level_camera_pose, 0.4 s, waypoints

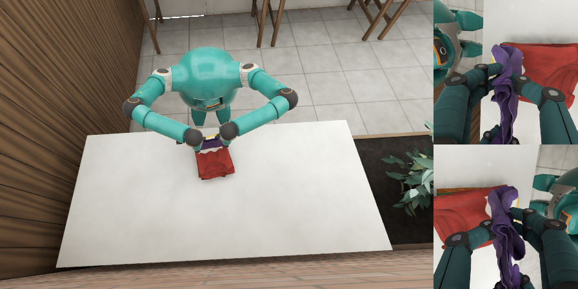R -133 954 472, -7 93 37, -16 -38 91, 3, tips 0 -9 142, 12 11 145, -12 12 146. L 1 956 496, -8 93 37, 15 38 -91, 3, tips 0 7 142, 12 -12 146, -12 -13 146. Base. Camera 1963, -3 90 43, 100 4 0
R467739368493593537484462591003t500500500i500500500m500500500 L500739374492593537515538409003t500500500i500500500m500500500 B500500500

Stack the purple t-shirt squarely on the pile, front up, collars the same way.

R469755352492588546485453587000t500510495i500490496m500489495 L503755357491589545514546412000t500490495i500511495m500513495
